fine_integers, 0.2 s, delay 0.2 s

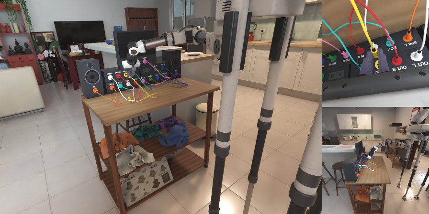R 916 149 929, 54 -5 -84, 9 100 0, 12. Base. Camera -242 671 1209, 77 -51 -39, -57 -82 -5
91605,14885,92868,1153,25697,-300,1226,0,0,0

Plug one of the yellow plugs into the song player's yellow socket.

93264,14671,92331,32,25717,26,21,10,2,0
